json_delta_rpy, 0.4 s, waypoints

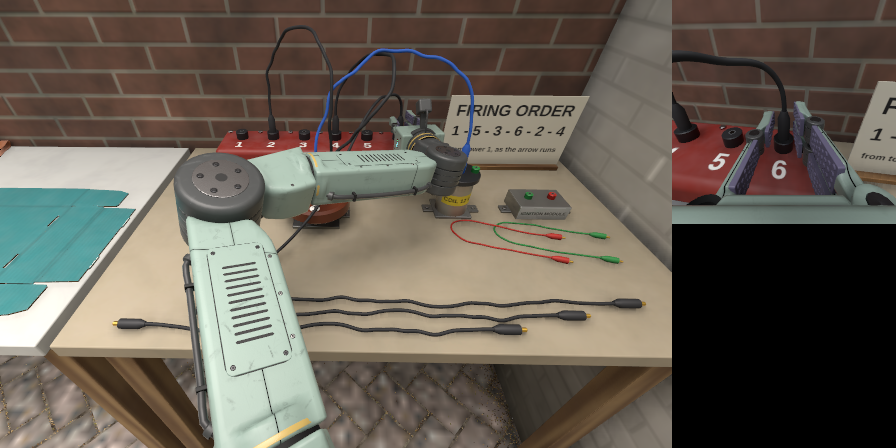R 973 -104 1001, 98 17 -8, 17 -99 1, 24. Base. Camera 241 5 1308, 76 4 -64, 6 -100 0

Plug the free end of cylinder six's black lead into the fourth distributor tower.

{"arm": {"position": {"x": -26.8, "y": -3.7, "z": 4.0}, "rotation": {"roll": 0.1, "pitch": -0.5, "yaw": -1.0}}, "base": {"forward": 0.0, "left": -0.1, "turn_left": 0.0}}
